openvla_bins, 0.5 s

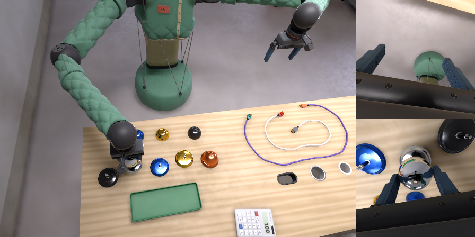R -186 156 848, -8 50 86, -98 12 -16, 63. L 452 -273 971, -8 50 86, -98 12 -16, 110. Camera 901, 8 -50 -86

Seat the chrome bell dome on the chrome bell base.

126 140 149 128 128 128 126 128 128 128 128 128 128 255
